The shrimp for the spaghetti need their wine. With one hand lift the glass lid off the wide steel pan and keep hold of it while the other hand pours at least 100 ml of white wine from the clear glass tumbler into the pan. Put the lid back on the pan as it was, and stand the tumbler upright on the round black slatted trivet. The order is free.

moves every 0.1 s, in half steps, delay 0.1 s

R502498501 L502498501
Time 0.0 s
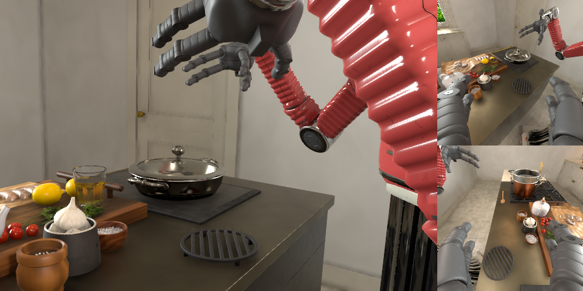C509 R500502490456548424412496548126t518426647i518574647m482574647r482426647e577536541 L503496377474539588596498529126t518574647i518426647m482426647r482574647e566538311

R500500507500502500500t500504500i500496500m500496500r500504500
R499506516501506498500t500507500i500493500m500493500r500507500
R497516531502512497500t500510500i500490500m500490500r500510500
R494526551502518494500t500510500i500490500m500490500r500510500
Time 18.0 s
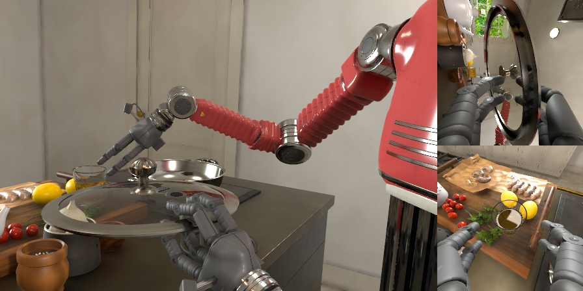C509 R435559510427568501502500600103t518441647i518560647m482560647r482440647e555543527 L490553396435461566527408472018t518517646i518482646m482483646r482517646e610573362

R477530499
R467538500
R464544501
R465542499m500499500r500502500
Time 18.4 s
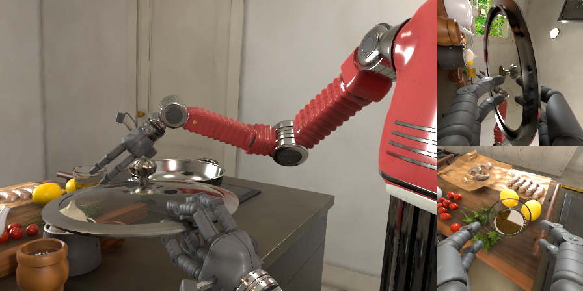C509 R428567510427568501502500600100t518442647i518558647m482558647r482442647e550544523 L490553396435462566527408472018t518517646i518482646m482483646r482517646e610573362

R469536499t500504500i500496500m500496500r500504500
R474530500t500505500i500494500m500494500r500506500
R478522500t500508500i500491500m500492500e484504478
R483520501t500508500i500496500m500495500r500505500e485504479
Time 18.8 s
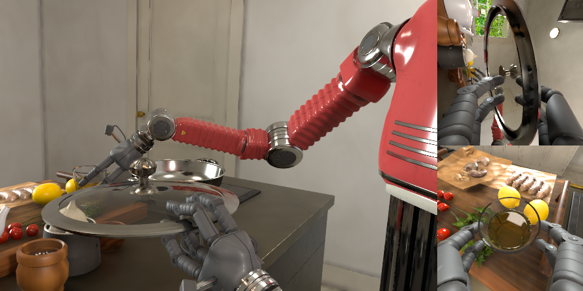C509 R422575510427568501502500600090t518447647i518553647m482553647r482447647e546545518 L490553396435462566527408472018t518517646i518482646m482483646r482517646e610572362

R488512500t500501500i500496500m500495500r500505500
R493506500t500499500i500496500m500496500r500505500
R497500501t500499500
R502498501t500503500
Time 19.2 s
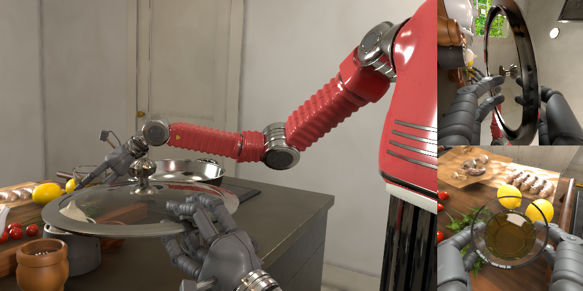C509 R419577510427568501502500600083t518449647i518548647m482548647r482452647e544545516 L490554396435462566527408472018t518517646i518482646m482483646r482517646e610572362

Rt500501500i500497500m500497500r500503500
Rt500508500i500487499m500486499r500514499
Rt500502500i500498500m500497500r500503500
Rt500504500i500497500m500497500r500503500
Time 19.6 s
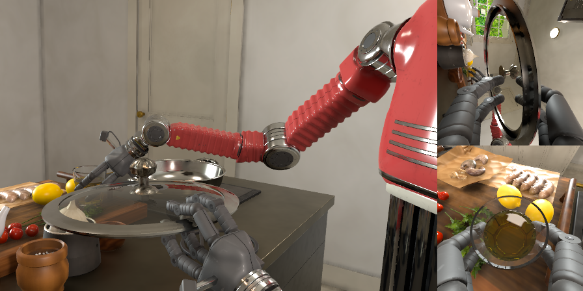C509 R420577510427568501502500600071t518455647i518542647m482540646r482459646e544545516 L490553396435461566527408472018t518517646i518482646m482483646r482517646e610572362

Rt500503500i500501500
hold
Rt500501500i500499500m500499500r500501500
Rt500511499i500483498m500484498r500516498
Rt500521496i500469493m500469493r500531493
Rt500527494i500461489m500462489r500538489 Lt500475487i500533483
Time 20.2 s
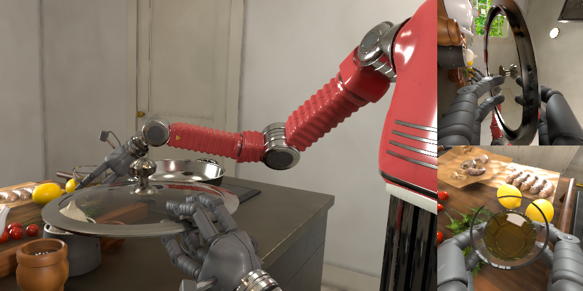C509 R419577510427568501502500600066t518458646i518540646m482539646r482462646e544545516 L490553396435461566527408472018t518517646i518482646m482483646r482517646e610572362

hold
hold
Rm500463489r500535490
hold
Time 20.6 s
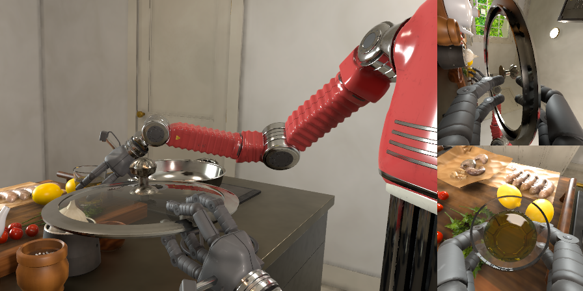C509 R420578510427568501502500600065t518459646i518540646m482538646r482463646e544545516 L490553396435461566527408472018t518517646i518482646m482483646r482517646e610572362

hold
hold
hold
R503494502
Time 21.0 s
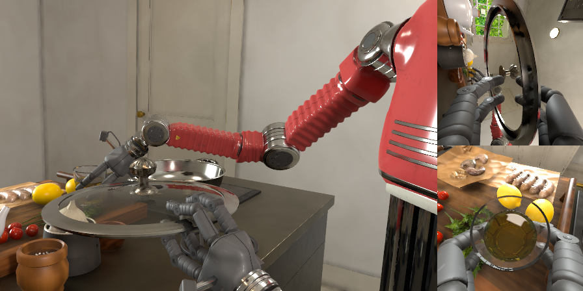C509 R420578510427568501502500600065t518459646i518540646m482538646r482463646e544545516 L490553396435461566527408472018t518517646i518482646m482483646r482517646e610572362

hold
hold
R503494499
hold
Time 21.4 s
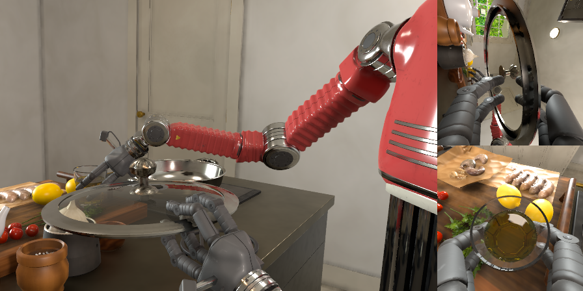C509 R420577510427568501502500600065t518459646i518540646m482538646r482463646e544545516 L490553396435462566527408472018t518517646i518482646m482483646r482517646e610572362

R503492499
R503484499
R504474500
R507456504
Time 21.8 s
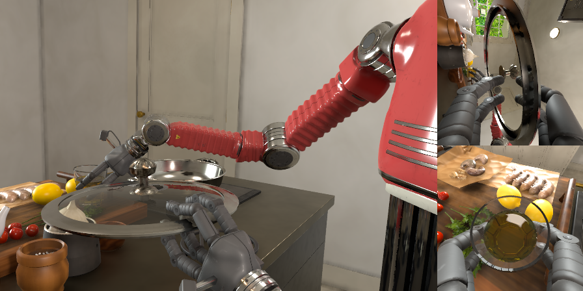C509 R420576510427568501502500600065t518459646i518540646m482538646r482463646e544544516 L490554396435462566527408472018t518517646i518482646m482483646r482517646e610572362

R513444509
R524428518
R535426527498498499500e519484536
R548430543496498500500
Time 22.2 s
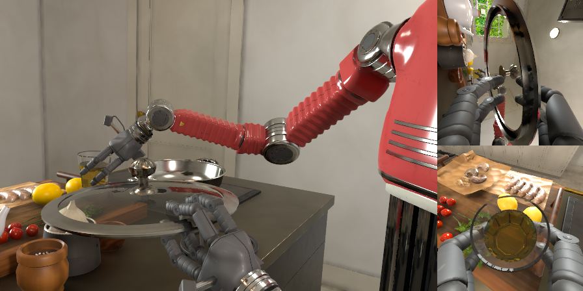C509 R424563514427568501502500600065t518460646i518540646m482538646r482463646e546541522 L490554396435461566527408472018t518517646i518482646m482483646r482517646e610572362

R560448551494496498500
R569460559491494499500
R573472561491492499500e565486551
R577482566489492498500e570490543
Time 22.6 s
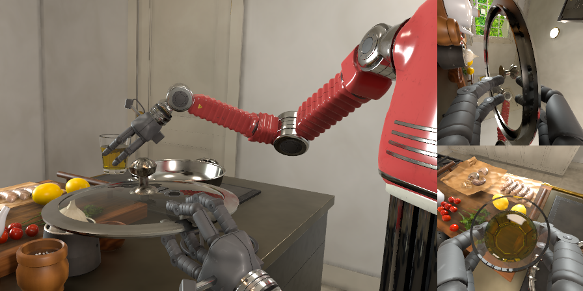C509 R437556525428569494498506600065t518460646i518540646m482538646r482463646e558538534 L490553397435461566527408472018t518517646i518482646m482483646r482517646e610572362

R578490567488492497500e570494535
R581492571488492497500
R581496571488492497500
R577496569489492498500 L503492499
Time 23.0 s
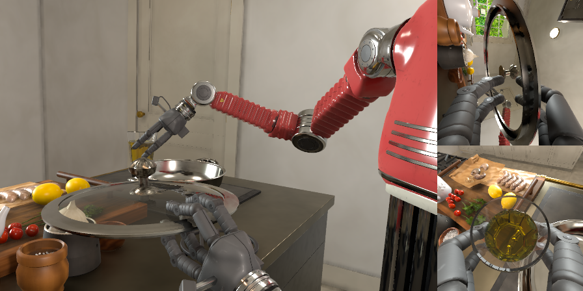C509 R453555539430570484492515599065t518460646i518540646m482539646r482463646e573536540 L490553397435461566527408472018t518517646i518482646m482483646r482517646e610572362

R578496567489494498500e553506506
R580496568488494497500e546506503
R577496569488492497500e538502503
R565498558491494496500
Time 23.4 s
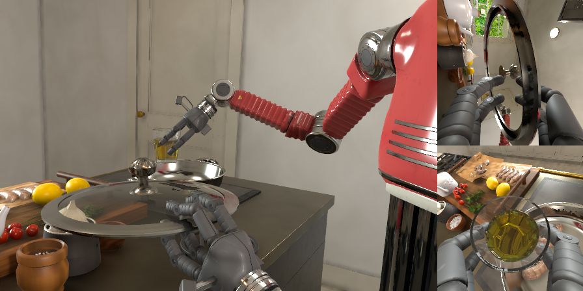C509 R469555553432569474486523596065t518460646i518540646m482539646r482463646e583537541 L490553396435461566527408472018t518517646i518482646m482483646r482517646e610572362

R552496545494496498500t500528494i500459488m500460488r500539488
R539496532496496500500
R525496521
R512496510498500499500
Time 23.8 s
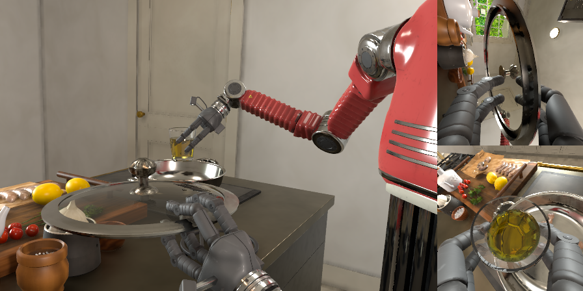C509 R477555560434568470484527595064t519460646i518540646m482539646r482463646e586537542 L490553396435461566527408472018t518517646i518482646m482483646r482517646e610572362

R506496502498500499500
hold
hold
hold
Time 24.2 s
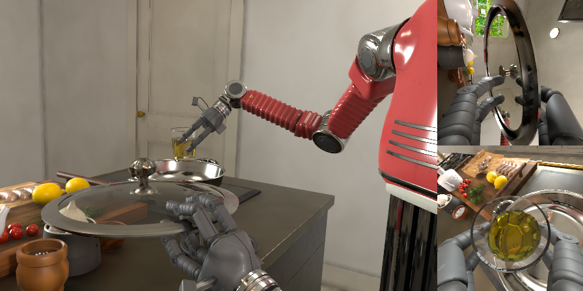C509 R477555560434568469484527595064t519460646i518540646m482539646r482463646e586537542 L490553396435462566527408472018t518517646i518482646m482483646r482517646e610572362

hold
R503496499
hold
hold
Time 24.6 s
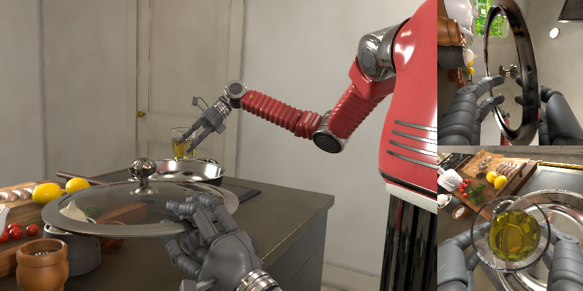C509 R477555560434568469484527595064t519460646i518540646m482539646r482463646e586537542 L490553396435462566527408472018t518517646i518482646m482483646r482517646e610572362

hold
hold
hold
hold
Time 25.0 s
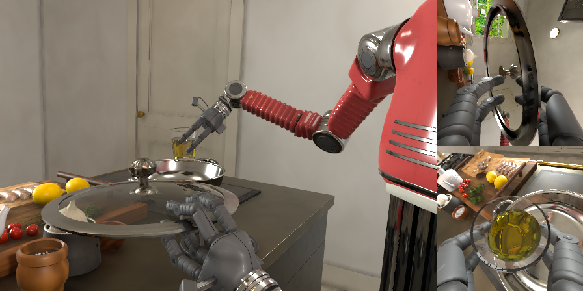C509 R477555560434568469484527595064t519460646i518540646m482539646r482463646e586537542 L490553396435462566527408472018t518517646i518482646m482483646r482517646e610572362

hold
hold
R503496499498502499500
R501496498493506496500
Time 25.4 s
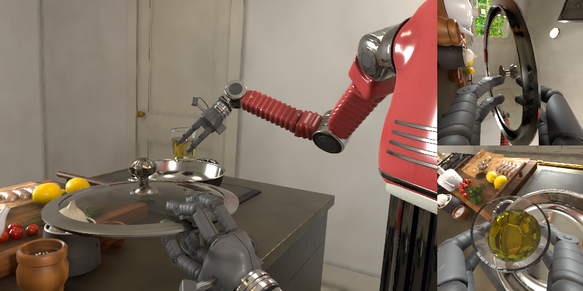C509 R477555560434569469485528595064t519460646i518540646m482539646r482463646e586537542 L490553396435462566527408472018t518517646i518482646m482483646r482517646e610572362

R499498494487510494500
R497498493482514491500
R497500491479518489500
R495500492474520488500
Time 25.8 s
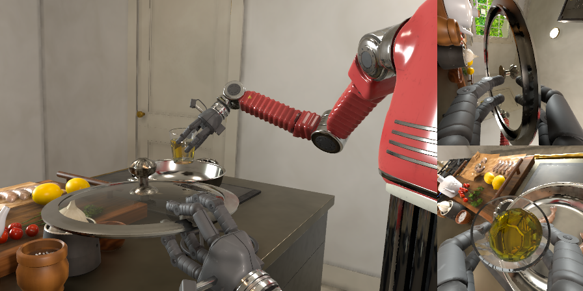C509 R476556559436569467496540592064t519460646i518540646m482539646r482463646e585537542 L490553396435462566527408472018t518517646i518482646m482483646r482517646e610572362

R495502492473520487500 Lt500475486i500533484m500532484r500466481
R494500494473520487500
R496500495474520488500
R497498498475520491500
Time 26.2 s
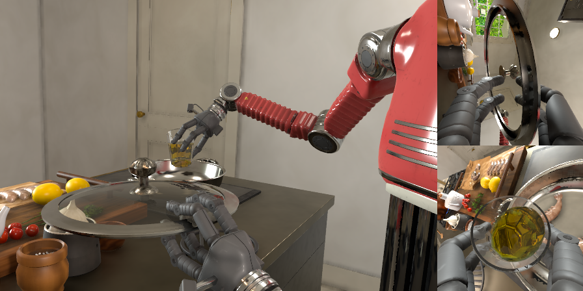C509 R474558557437568463513557581064t519460646i518541646m482539646r482463646e583537542 L490553396435462566527408472018t519516646i518482646m482483646r482517646e610572362

R497498498475518491500
R497496498478516490500
R496496500479516491500
R496496500479516491500e487506494
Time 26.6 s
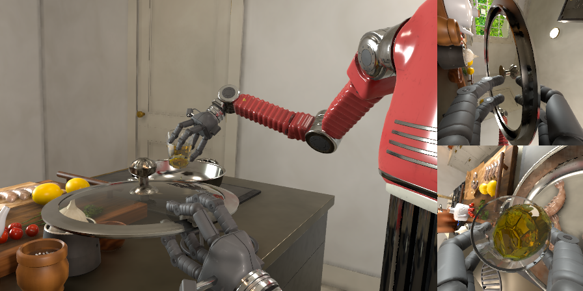C509 R473558557436566460527568568064t519460646i518541646m482539646r482463646e581537541 L490553396435462566527408472018t519516646i518482646m482483646r482517646e610572362

R496496500479516491500
R496494500479516491500
R496496502479514491500
R496494502478514493500
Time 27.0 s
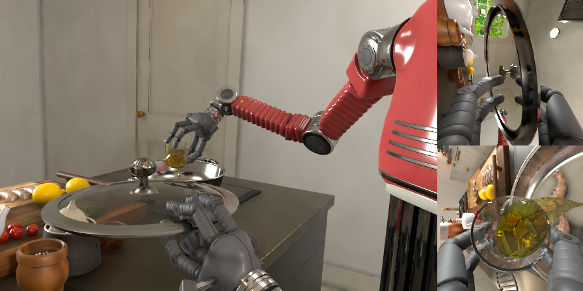C509 R471558557436564457539575553064t519460646i518541646m482539646r482463646e578538541 L490553396435462566527408472018t519516646i518482646m482483646r482517646e610572362

R496496502478516493500
R495498504478516490500
R495496504478516490500
R495494504478516490500
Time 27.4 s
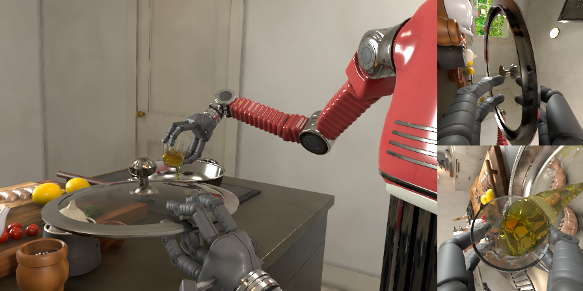C509 R470558557435560454549580535064t519460646i518541646m482539646r482463646e576537540 L490553396435462566527408472018t519516646i518482646m482483646r482517646e610572362

R497494505478516490500
R496492507479516491500
R496490507479516491500
R496490507478518490500
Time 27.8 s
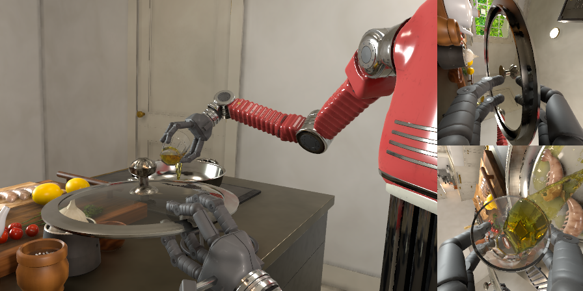C509 R468558558433557452558580516064t519460646i518541646m482539646r482463646e574537540 L490553396435462566527408472018t519516646i518482646m482483646r482517646e610572362

R495490508475518491500
R495490508475518491500
R494490510473518490500e484502495
R494490510474520488500
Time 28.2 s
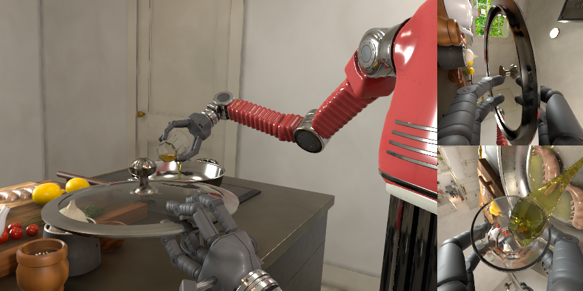C509 R466557560431553451564576493064t519460646i518541646m482539646r482463646e572537540 L490553396435461566527408472018t519516646i518482646m482483646r482517646e610572362

R495492508476518489500
R497492508479514491500
R498492506486510496500
R500494504492508497500
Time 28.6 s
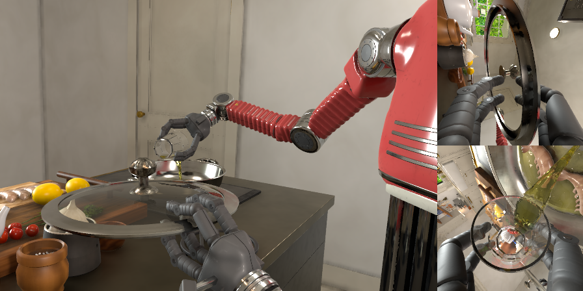C509 R465556562429550451567570475064t519460646i518541646m482539646r482463646e570536540 L490553396435462566527408472018t519516646i518482646m482483646r482517646e610573362

R502496501497504498500
hold
hold
hold
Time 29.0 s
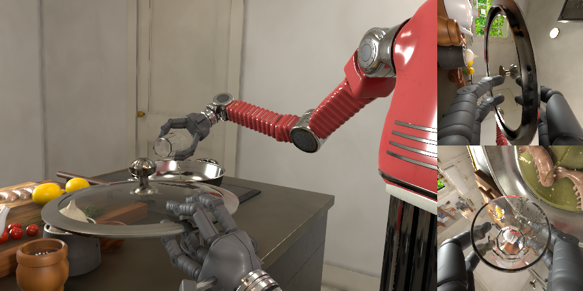C509 R465556562429551451567569472064t519460646i518541646m482539646r482463646e570537540 L490553396435462566527408472018t519516646i518482646m482483646r482517646e610573362

hold
hold
hold
hold
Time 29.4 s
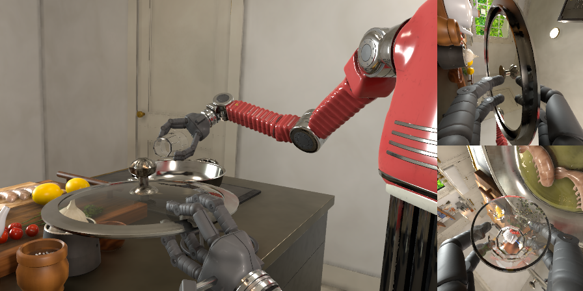C509 R465556562429551451567569473064t519460646i518541646m482539646r482463646e570537540 L490553396435462566527408472018t519516646i518482646m482483646r482517646e610573362

hold
hold
hold
hold
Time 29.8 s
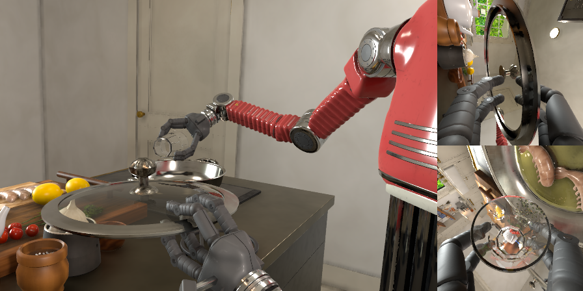C509 R465556562429551451567569473064t519460646i518541646m482539646r482463646e570537540 L490553396435462566527408472018t519516646i518482646m482483646r482517646e610573362

hold
hold
hold
hold
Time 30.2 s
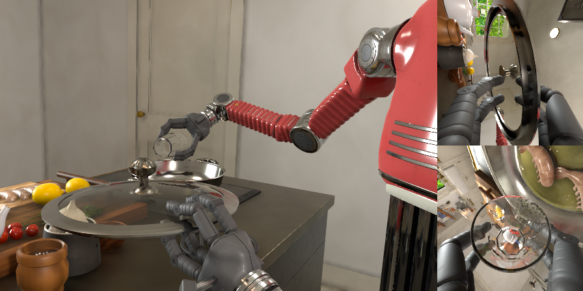C509 R465556562429551451567569473064t519460646i518541646m482539646r482463646e570537540 L490553396435462566527408472018t519516646i518482646m482483646r482517646e610573362

hold
hold
hold
hold
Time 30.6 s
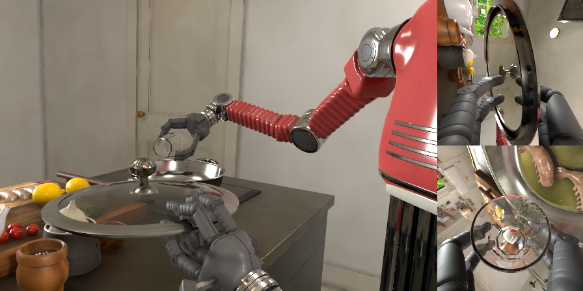C509 R465556562429551451567569473064t519460646i518541646m482539646r482463646e570537540 L490553396435462566527408472018t519516646i518482646m482483646r482517646e610573362

hold
R503494499503498502500
R506494499507494504500
R508496495513490506500
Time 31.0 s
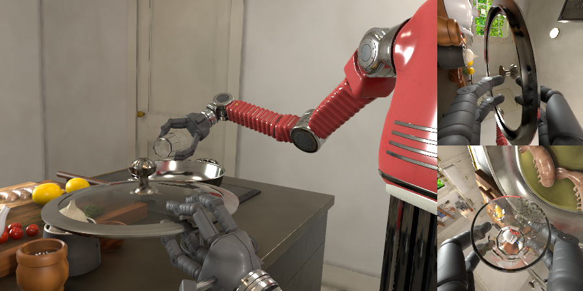C509 R465556562429551451567570476064t519460646i518541646m482539646r482463646e570537540 L490553396435462566527408472018t519516646i518482646m482483646r482517646e610573362

R510496492521486509500
R511494490526482512500
R511494490527478513500
R512496489528478511500
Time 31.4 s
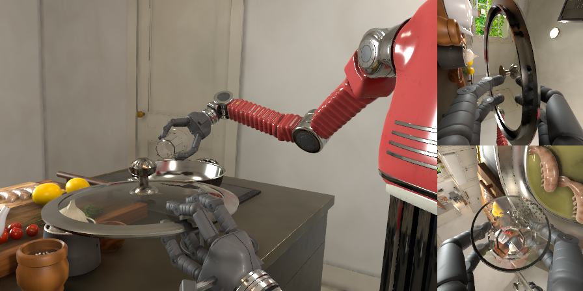C509 R467556560431554451563577497064t519460646i518541646m482539646r482463646e572537540 L490553396435461566527408472018t519516646i518482646m482483646r482517646e610573362

R512496489530478512500
R513494487527478513500
R514494483526478515500
R517494473524476515500
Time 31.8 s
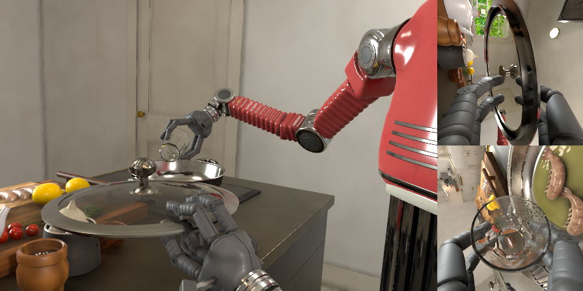C509 R469556557434558452554581523064t519460646i518541646m482539646r482463646e575537541 L490553396435461566527408472018t519516646i518482646m482483646r482517646e610573362

R521494464521474516500e518520487
R525492454517472518500
R525492450516472520500
R526494445516470520500
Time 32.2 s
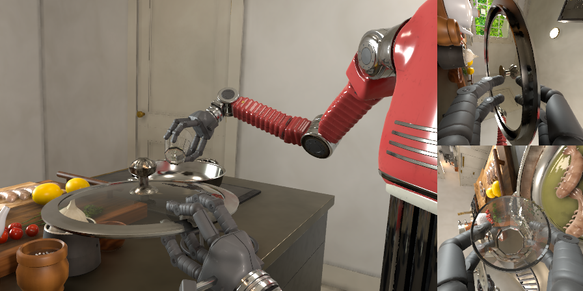C509 R473555548436557448537582544064t519460646i518541646m482539646r482463646e579541538 L490553396435461566527408472018t519516646i518482646m482483646r482517646e610572362

R526492445516470520500
R525492447516470520500
R525492447514472519500
R525494447515472517500
